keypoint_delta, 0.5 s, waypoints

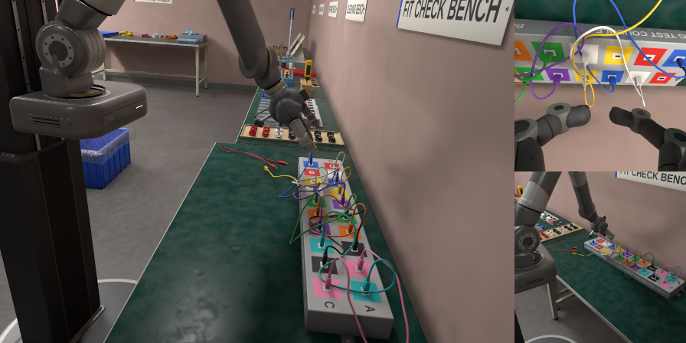R 176 348 1030, 60 80 2, 4 -5 100, 22, tips 0 -24 158, 30 124 157, 0 21 160, -30 124 157. Base. Camera 1280, 2 39 92, 100 -6 0

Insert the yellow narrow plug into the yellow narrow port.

R435538595485489439498506427t500500500i500500500m500500500r500500500 B500500500
